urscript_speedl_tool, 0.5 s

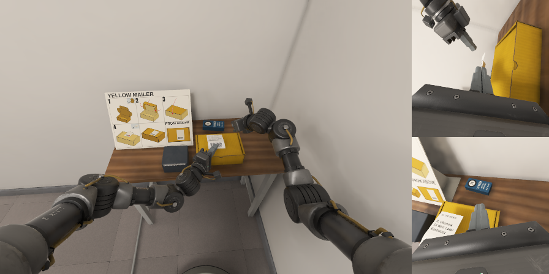R 137 561 612, -34 67 66, 89 0 45, 0. L 41 591 489, 52 3 86, -2 100 -3, 0. Base. Head 0 47. Camera 736, 0 73 68, 100 0 0

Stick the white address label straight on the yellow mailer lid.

speedl(in_tool([0.000, 0.000, 0.000, 0.00, 0.00, 0.00]), a=5) # right
rq_move(255) # right
speedl(in_tool([0.036, 0.002, 0.079, 0.01, 0.00, 0.00]), a=5) # left
rq_move(255) # left
set_base([0.000, 0.000, 0.000])
set_head([0.00, 0.00])
